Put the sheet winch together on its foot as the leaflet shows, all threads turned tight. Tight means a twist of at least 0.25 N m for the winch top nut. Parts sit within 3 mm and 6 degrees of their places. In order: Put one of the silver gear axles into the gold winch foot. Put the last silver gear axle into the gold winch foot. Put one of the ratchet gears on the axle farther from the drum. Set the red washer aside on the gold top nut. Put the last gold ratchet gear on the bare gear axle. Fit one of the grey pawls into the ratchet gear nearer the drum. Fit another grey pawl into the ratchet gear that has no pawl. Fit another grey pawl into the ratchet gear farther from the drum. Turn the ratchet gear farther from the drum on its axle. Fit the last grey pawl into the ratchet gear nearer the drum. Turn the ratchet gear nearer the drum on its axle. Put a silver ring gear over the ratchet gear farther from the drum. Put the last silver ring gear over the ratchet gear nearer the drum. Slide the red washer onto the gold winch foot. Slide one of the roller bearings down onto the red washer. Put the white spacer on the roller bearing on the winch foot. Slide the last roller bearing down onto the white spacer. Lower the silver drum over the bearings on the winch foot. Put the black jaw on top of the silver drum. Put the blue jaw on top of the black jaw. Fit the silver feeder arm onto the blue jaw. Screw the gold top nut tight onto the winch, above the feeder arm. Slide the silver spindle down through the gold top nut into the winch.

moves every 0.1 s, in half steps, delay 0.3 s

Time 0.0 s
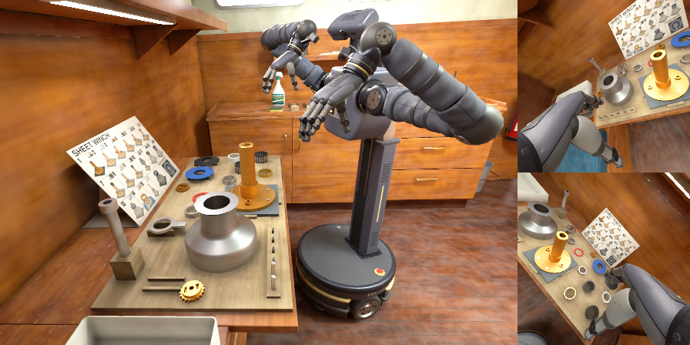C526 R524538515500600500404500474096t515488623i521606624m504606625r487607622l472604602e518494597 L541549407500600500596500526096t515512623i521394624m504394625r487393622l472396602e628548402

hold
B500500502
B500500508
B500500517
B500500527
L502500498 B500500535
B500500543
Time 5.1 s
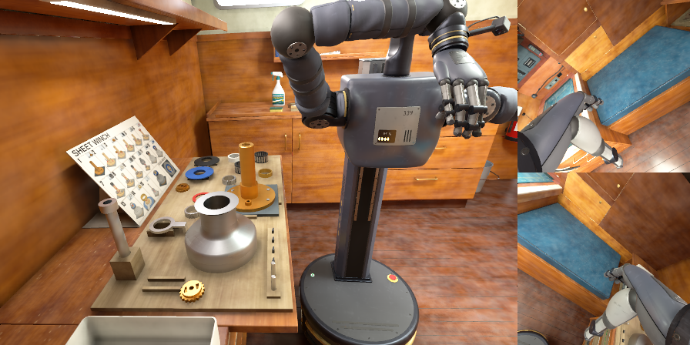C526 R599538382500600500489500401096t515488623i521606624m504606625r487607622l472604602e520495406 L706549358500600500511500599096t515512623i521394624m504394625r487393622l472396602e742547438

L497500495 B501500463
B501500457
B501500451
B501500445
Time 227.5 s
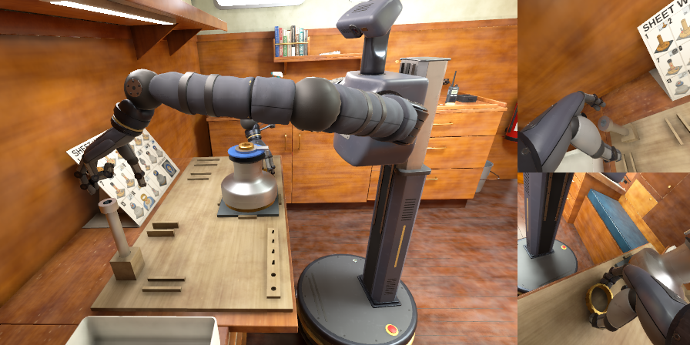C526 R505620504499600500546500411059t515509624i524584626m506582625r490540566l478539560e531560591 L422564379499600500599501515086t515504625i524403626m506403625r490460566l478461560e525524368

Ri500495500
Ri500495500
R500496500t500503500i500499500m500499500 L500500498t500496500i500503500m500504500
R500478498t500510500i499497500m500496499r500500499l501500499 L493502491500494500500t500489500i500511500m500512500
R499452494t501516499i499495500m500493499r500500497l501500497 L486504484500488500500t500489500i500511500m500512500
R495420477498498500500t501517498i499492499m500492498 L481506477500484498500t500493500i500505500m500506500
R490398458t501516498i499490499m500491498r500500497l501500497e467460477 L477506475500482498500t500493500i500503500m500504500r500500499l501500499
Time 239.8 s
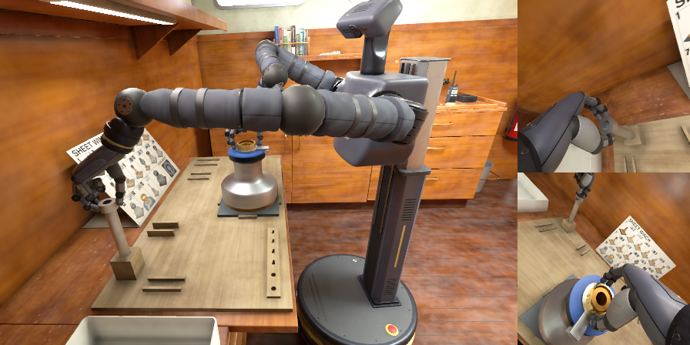C526 R490570453499600500402499481066t515506624i524587626m506588626r490540566l479539559e511507538 L416572374500600500595500530027t515476625i524434626m507434625r490457556l478458551e520528373

R500500502500502498500t500505500i500497499m500495499
R502498502500504498500
R502498502500504500500t500505500i500496500m500495500
R500498502500506500500t500505500i500495500m500495500
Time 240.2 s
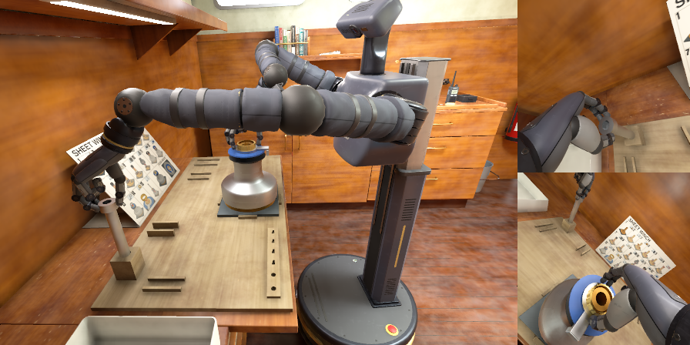C526 R490570453499600500402499481066t515506624i524587626m506587626r490540566l479539559e511507538 L416572374500600500595500530027t515476625i524434626m507434625r490457556l478458551e520528373

R500498502500512500500i500495500
R500500500500518500500t500499500i500499500m500501500
R500500500500526500500t501513499i499495500m500495499r500500499l500500499e506486475
R502500500500534500500t503527496i498488499m500488498r500500497l500500497
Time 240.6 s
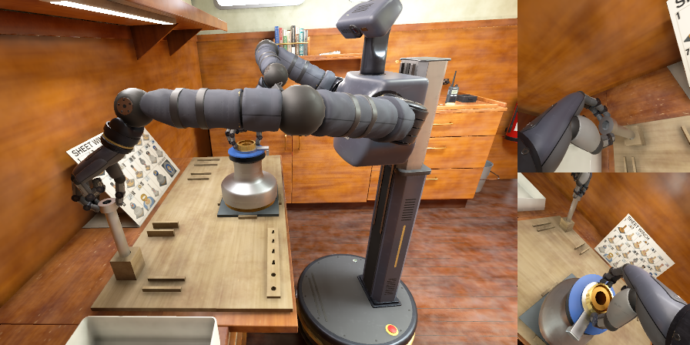C526 R490570453500600500401500485055t515511624i524582625m506582625r490540566l479539559e511507537 L416572374500600500595500530027t515476625i524434626m507434625r490457556l478458551e520528373

R502498500500536500500t504537491i498482497m500483496l501500497
R500498500502538498500m500483496r500500497
R500500502502538500500t508536491i498480497m499480495r500500497l501501498
R500500502500538500500t510536491l501501498
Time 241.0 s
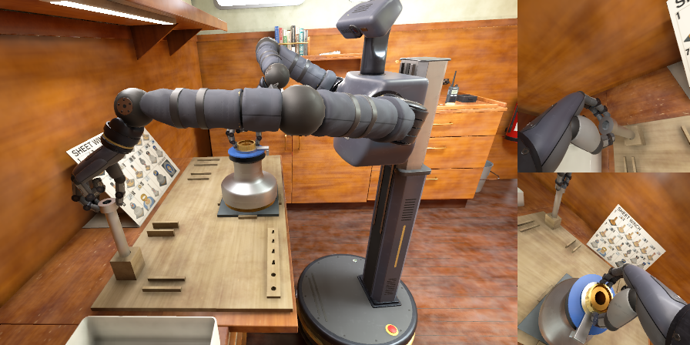C526 R490570453500600499400500506052t512514624i524581626m506581625r490540564l478539558e512504531 L416572374500600500595500530027t515476625i524434626m507434625r490457556l478458551e520528373

R500498502500530500500t512536491r500500497l500500498
R500500502500520500500t513537490r500500497l500500498
R500500502500516500500
R502500502500498500500t515537490r499501498l500501498
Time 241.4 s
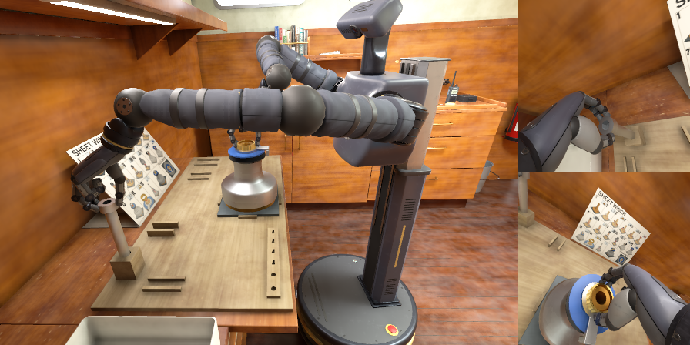C526 R490570453500600500405500531051t508514624i526579626m507581625r491540561l479540555e512504524 L416572374500600500595500530027t515476625i524434626m507434625r490457556l478458551e520528373

R500500500500492500500t516537490i495482497l500501498
hold
R500500500t515537489i496481496r500501499l500501499
hold
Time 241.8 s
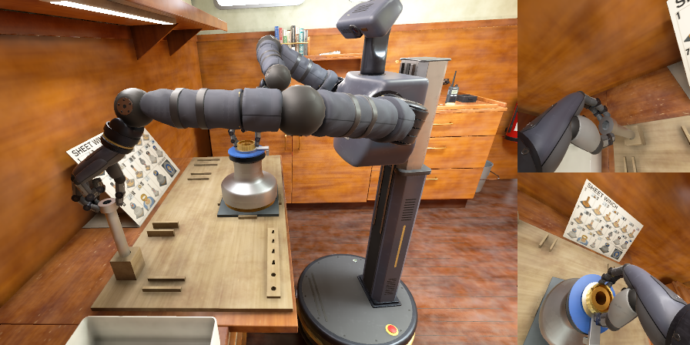C526 R490570453500600500406500533051t510514624i526580626m507581625r490540558l479540553e512504524 L416572374500600500595500530027t515476625i524434626m507434625r490457556l478458551e520528373

Rt510525495i497487498m499487497 L500494500
R500498500t502506500i499497500m500497500 L500476500
R500496500t500499500i500501500m500501500r500499501l500499500 L500450502
Rt500498500i500503500m500503500 L500420502
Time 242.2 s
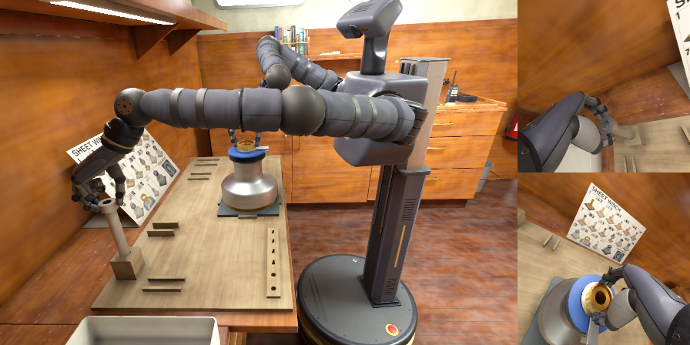C526 R490570453500600500405500532051t511514624i525580626m506580625r490541557l478541551e512504524 L416572374500600500595500530027t515476625i524434626m507434625r490457556l478458551e520528373

R504490503t501498500i500504500m500504500 L504406503
R503476506500498500500t502495500i500506500m500505500r500500501l501500501 L503420505
R503464521500494500500t504491500i499507500m500507500r500500503l500500503 L505444505500504502500
R507458553500490500500t504495500i499505500m500504500r500499504l500499503 L509462509500508502500
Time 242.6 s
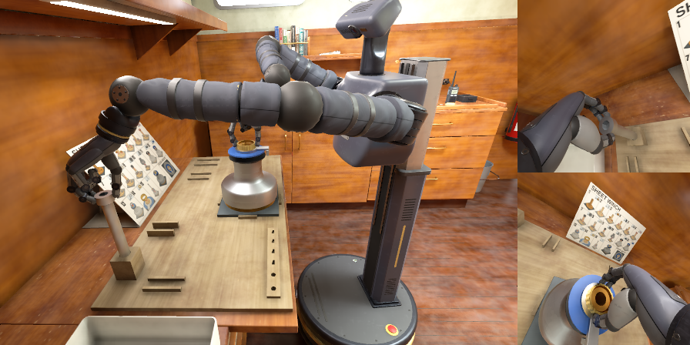C526 R489569453500600500406500533057t510510624i525582626m506583625r490540557l478541551e513503524 L416562373500600500595500530028t515476625i524434626m507434625r490457556l478458551e519524377

R509460584500488500500i499502500l501499506 L516470512499512504500
R510468604500486500500t501502500r500500505l501499504e524492618 L527476524499520504500
R511476613500484500500l501499504e533502626 L537478537499528506500e540484447
R511482613500484500500t501501500r500501503l500500502e539512629 L550478549501534506500e549484440
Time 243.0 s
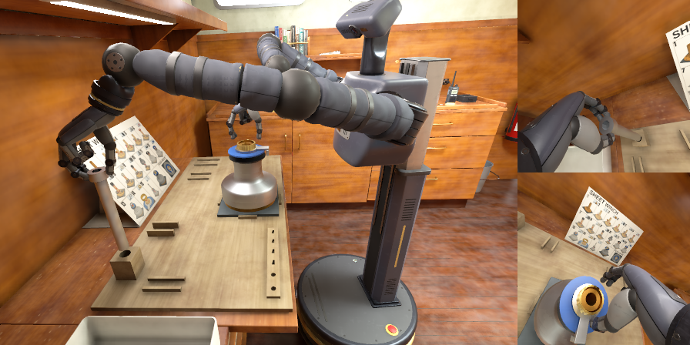C526 R490562460500600500404500528070t514503624i524589626m506589625r490540561l478540554e515501537 L417552374499600500596501526028t516476625i524434626m507434625r490457556l478458551e520521377

R509484610500484500500e545524625 L560474559501538506500e551488440
R507482612502486500500r500500501e554532621 L571462570499544506500e549490450
R507482608502486500500e559538611 L576452577497546506500e544490462
R509484594500488500500e558538593 L579444584497546504500e534488472
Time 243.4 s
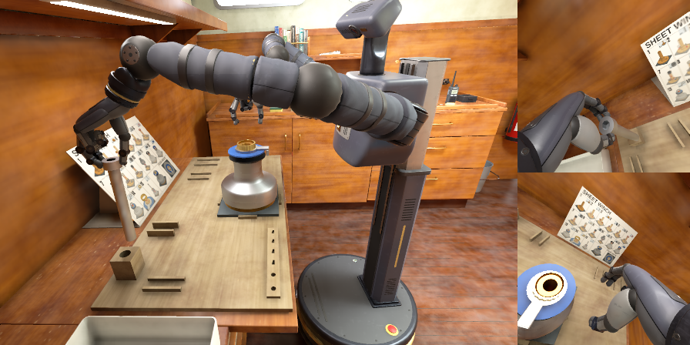C526 R492557484500600499401500517069t515505624i524589626m506589625r490540565l479539559e523503564 L425549383495600500600505505028t516476625i524434626m507434625r490457556l478458551e530518364

R506488572500490500500e547530567 L581444586498546500500e527486483
R503494537 L579446586498546498500e519484493
L577446583498546498500e510482501
L575444583496546497500e505480509
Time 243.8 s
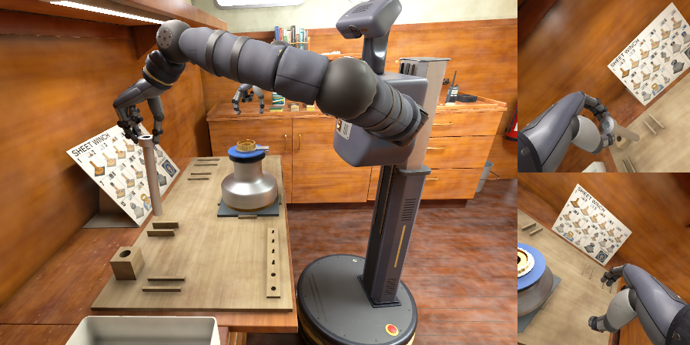C526 R493554505500600499400500507068t515505624i524589626m506589625r490540566l479539559e535511584 L441540399491600500596508472028t516476625i524434626m507434625r490457556l478458551e538516358

L577444585497546495500e498478516
L576442589497546494500e493476523
L576442589499544496500e488476527
L575446585499542496500e488476529
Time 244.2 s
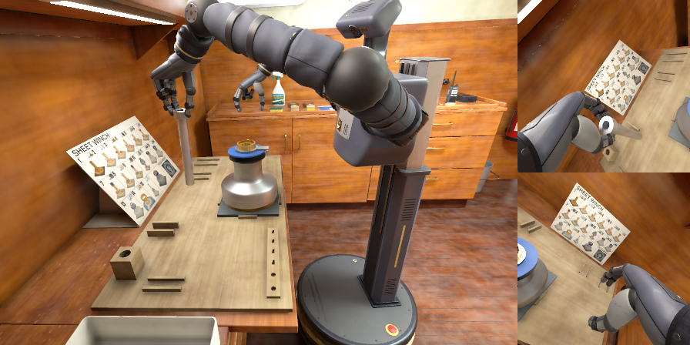C526 R493553507500600500400500506068t515505624i524589626m506589625r490540566l479539559e536511585 L457530417493600499581506442028t516476625i524434626m507434626r490457556l478458551e539512359

L570452578499542494500e485476532
L565456572499538494500e483478536
R502500500 L557462567501534494500e485482534
L549468557501528496500e488484531
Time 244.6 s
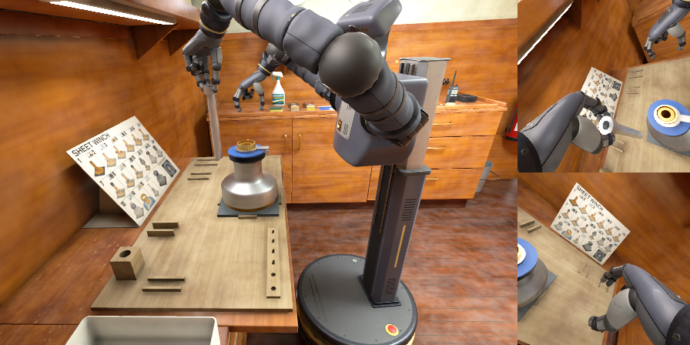C526 R493553508500600500400500506068t515505624i524589626m506589625r490540566l479539559e536511585 L473519435496600499558502419028t516476625i524434626m507434626r490457556l478458551e537507365

L538474546501522496500e489488525
L530480532501516496500e491492519
L519488521500512498500e496496512
L512500514
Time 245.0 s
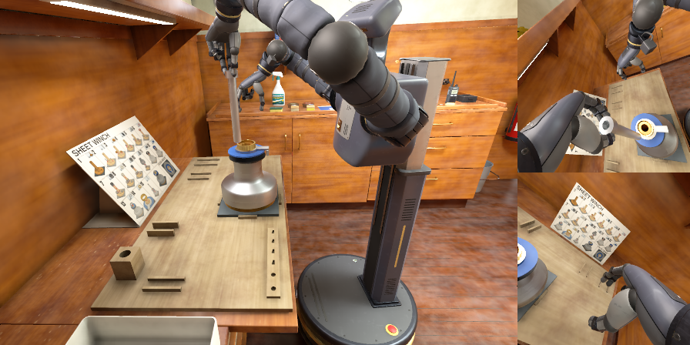C526 R493553508500600500400500506068t515505624i524589626m506589625r490540566l479539559e536511585 L485513448499600500537500407028t516476625i524434626m507434626r490457556l478458551e534503371

L509508507500504500500
L506512503
L504512501
L502512500
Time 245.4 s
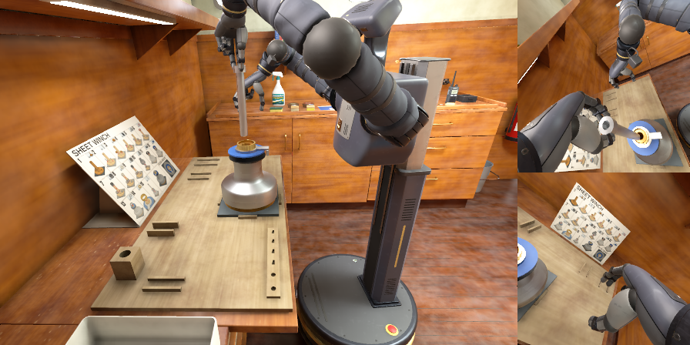C526 R493553508500600500400500506068t515505624i524589626m506589625r490540566l479539559e536511585 L489512453500600500530500405028t516476625i524434626m507434625r490457556l478458551e533503373

L502508500
hold
hold
L502494500
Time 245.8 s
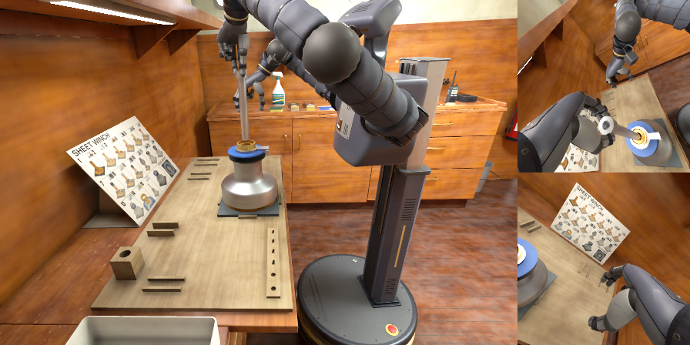C526 R493553508500600500400500506068t515505624i524589626m506589625r490540566l479539559e536511585 L489516453500600500530500405028t516476625i524434626m507434625r490457556l478458551e532505371

hold
hold
hold
hold
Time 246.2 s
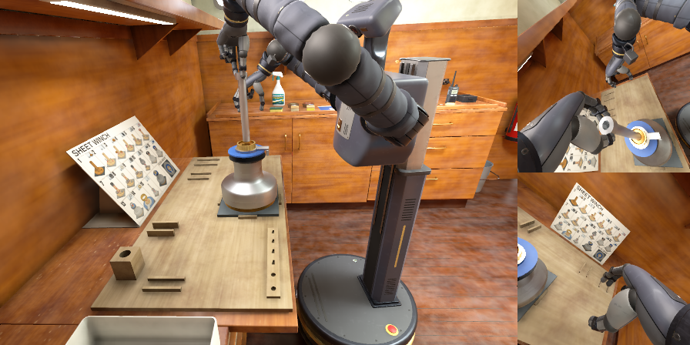C526 R493553508500600500400500506068t515505624i524589626m506589625r490540566l479539559e536511585 L489516453500600500530500405028t516476625i524434626m507434625r490457556l478458551e532505371

L504494501
hold
hold
L502496500
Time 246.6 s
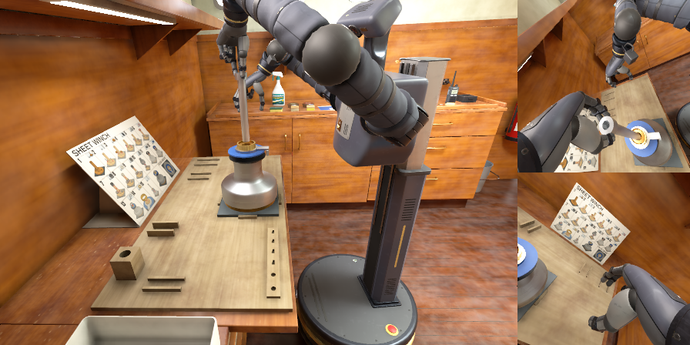C526 R493553508500600500400500506068t515505624i524589626m506589625r490540566l479539559e536511585 L489516453500600500530500405028t516476625i524434626m507434625r490457556l478458551e532505371

L502498500
L502500500
L502500500
L502500502
L502500502
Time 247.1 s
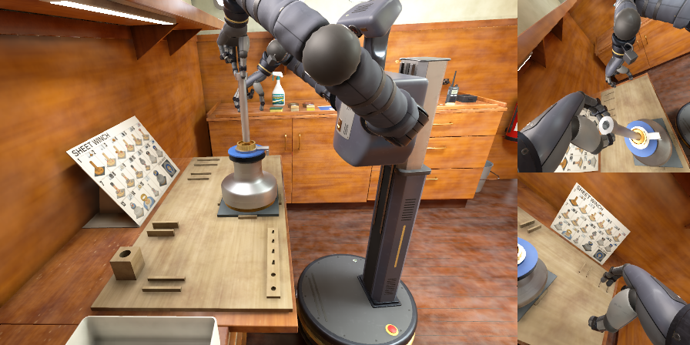C526 R493553508500600500400500506068t515505624i524589626m506589625r490540566l479539559e536511585 L489517453500600500530500405028t516476625i524434626m507434625r490457556l478458551e532505371

L502500502
hold
L502498500
L502500500
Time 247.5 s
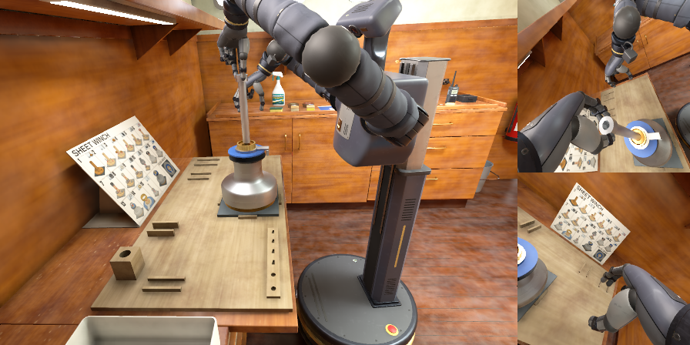C526 R493553508500600500400500506068t515505624i524589626m506589625r490540566l479539559e536511585 L489518453500600500530500405028t516476625i524434626m507434625r490457556l478458551e532506371

L502500500
L502500500
L502500500
L502502500
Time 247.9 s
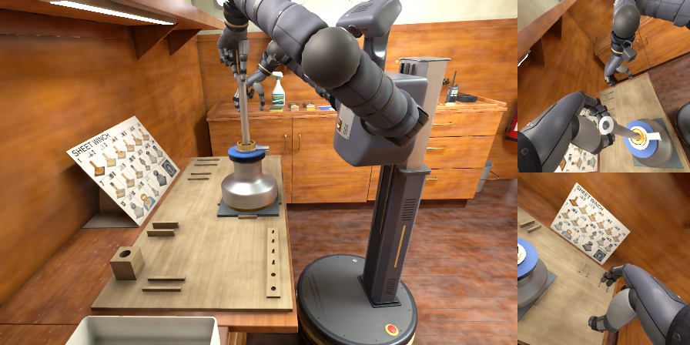C526 R493553508500600500400500506068t515505624i524589626m506589625r490540566l479539559e536511585 L489519453500600500530500405028t516476625i524434626m507434625r490457556l478458551e532506370

L502504500
L502506500
hold
hold
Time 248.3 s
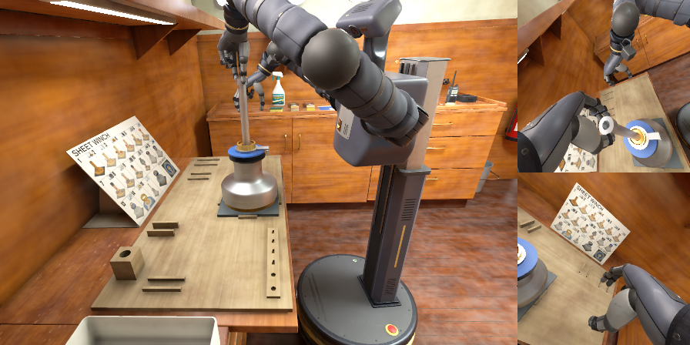C526 R493553508500600500400500506068t515505624i524589626m506589625r490540566l479539559e536511585 L489520453500600500530500405028t516476625i524434626m507434625r490457556l478458551e532507370

L502494500
hold
hold
hold
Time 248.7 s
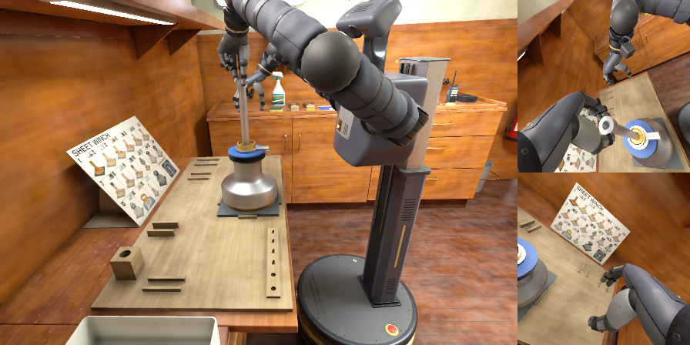C526 R493553508500600500400500506068t515505624i524589626m506589625r490540566l479539559e536511585 L489522453500600500530500405028t516476625i524434626m507434625r490457556l478458551e532507370

L502506500
L504520501e503506490
L504534499e504512486
L504542499e502518484
L504560499e501528480
L504578501e499532478
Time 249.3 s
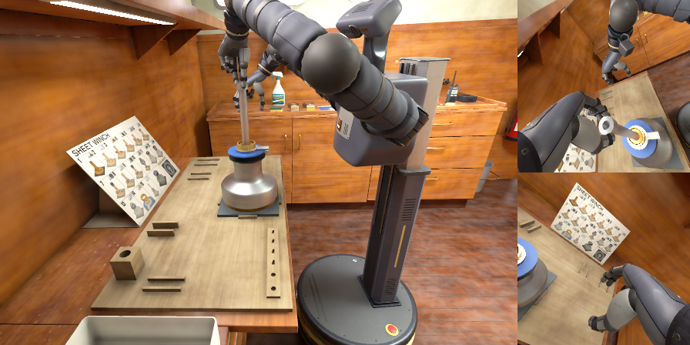C526 R493553508500600500400500506068t515505624i524589626m506589625r490540566l479539559e536511585 L489525454500600500530500405028t516476625i524434626m507434625r490457556l478458551e532509368

L502588500500500498500e499536478
L502588500e499536480
L502588500e499536482
L504584501e498532486
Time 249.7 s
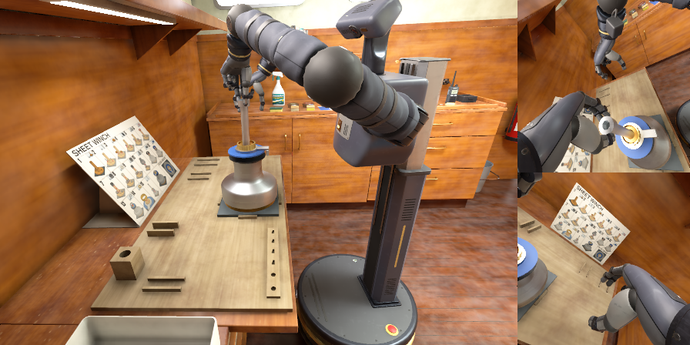C526 R493553508500600500400500506068t515505624i524589626m506589625r490540566l479539559e536511585 L490540453500600500530500405028t516476625i524434626m507434625r490457556l478458551e532516363

L504566501
L504544501
L504526501
L504512501
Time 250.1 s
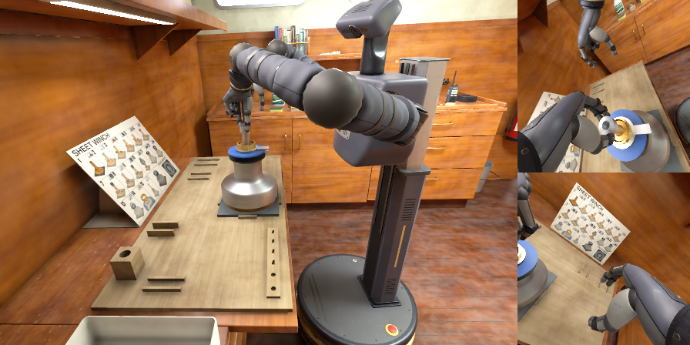C526 R493553508500600500400500506068t515505624i524589626m506589625r490540566l479539559e536511585 L489560453500600500530500405028t515476625i524434626m507434625r490457556l478458551e531523360

L504502501
hold
hold
L502498500t502483496i498510497m499507497
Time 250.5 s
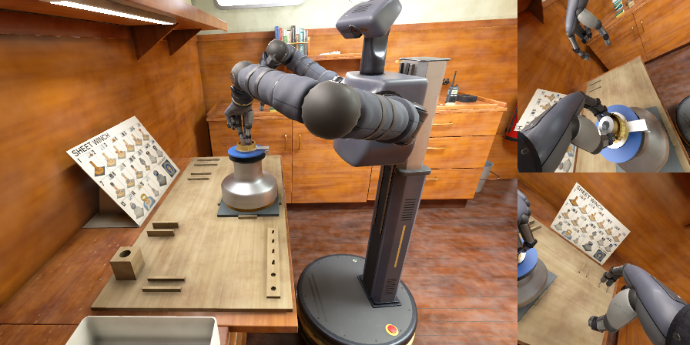C526 R493553508500600500400500506068t515505624i524589626m506589625r490540566l479539559e536511585 L489566453500600500530500405028t515476625i524434626m507434625r490457556l478458551e531525360

L502496500t501500500i500500501m500501500
Lt500501500i500499500m500499500
L502490498t500503500i500497500m501497500
L501474492502500500500t500503499i500496499m500496499
L501458480t500506499i500492499m500493499r500501502l500501501
L498458441502500502500t500509500i500489500m500489500r501503503l501502505
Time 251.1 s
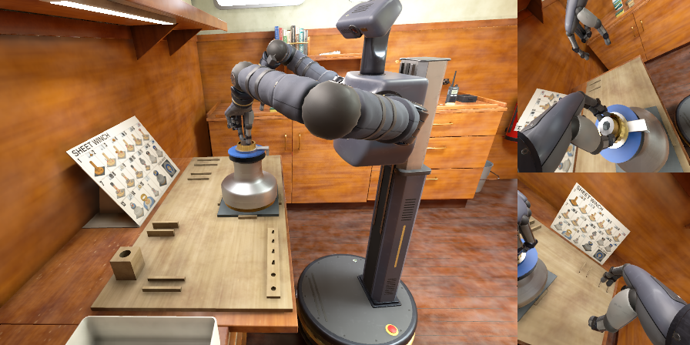C526 R493553508500600500400500506068t515505624i524589626m506589625r490540566l479539559e536511585 L490566453500600500530500405032t515479625i524432626m507432626r490457556l478458551e531525360

L496466400t500506500m500491500r500502506l500501503e554510449
L495476374498500500500r500501504l501501505e564512444
L496480372r500500503l501501504
L497484389r500500502
